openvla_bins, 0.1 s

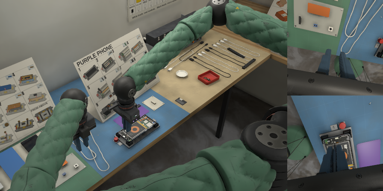R -68 133 1281, 0 77 64, -68 -47 56, 9. L -222 181 1123, 0 77 64, 72 -44 53, 20. Base. Camera 994, 0 -77 -64

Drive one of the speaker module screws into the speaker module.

128 129 127 129 161 155 1 128 128 128 128 128 128 46 128 128 128
